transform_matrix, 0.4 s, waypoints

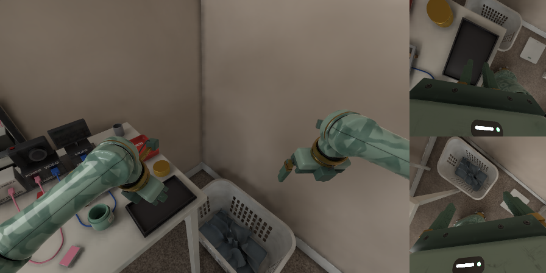R 459 -374 114, 26 -6 -96, -23 -97 0, 110. L 521 22 88, 24 -28 -93, -77 -63 -1, 23. Base. Camera 184 -21 542, 76 -19 -62, -25 -97 0
right matrix: 0.936 -0.234 0.264 0.459 -0.226 -0.972 -0.063 -0.374 0.271 -0.001 -0.963 0.114; gripper: 0.110
left matrix: 0.586 -0.774 0.241 0.521 -0.723 -0.634 -0.276 0.022 0.366 -0.012 -0.930 0.088; gripper: 0.023
base: 0.000 0.000 0.000

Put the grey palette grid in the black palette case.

right matrix: 0.933 -0.234 0.274 0.458 -0.226 -0.972 -0.061 -0.375 0.280 -0.005 -0.960 0.115
left matrix: 0.832 -0.434 0.346 0.567 -0.407 -0.901 -0.152 0.083 0.378 -0.014 -0.926 0.078
